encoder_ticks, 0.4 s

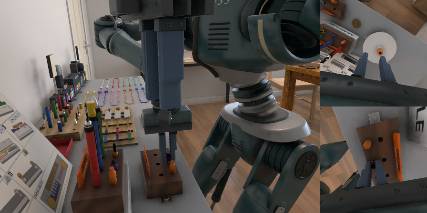R joints 89 -4 -108 104 -95 74 29, 282 89 56, 0 -1 -100, 98 -17 0, 11. L joints 126 74 -106 111 -74 103 -137, 381 356 291, 1 -1 -100, -9 100 -1, 27. Torso joints 389. Base. Camera 461 588 354, -30 -90 -30, -94 33 -5
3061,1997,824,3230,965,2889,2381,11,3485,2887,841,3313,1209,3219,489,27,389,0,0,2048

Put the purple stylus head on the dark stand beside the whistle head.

3056,1995,819,3227,961,2886,2381,0,3485,2887,841,3313,1209,3219,489,27,389,0,0,2048
